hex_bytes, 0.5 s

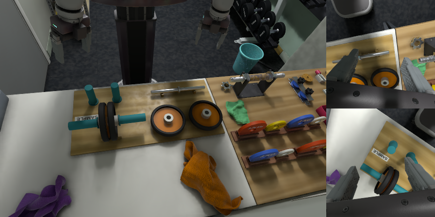R -247 452 487, -19 98 -9, 59 19 78, 89. L 239 507 665, 0 100 1, 98 0 -19, 82. Base. Camera 744, 8 84 54, 99 -10 0

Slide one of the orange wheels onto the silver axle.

54C93690E95F8033854167407CF9337FE7FAA6F6A3800800800
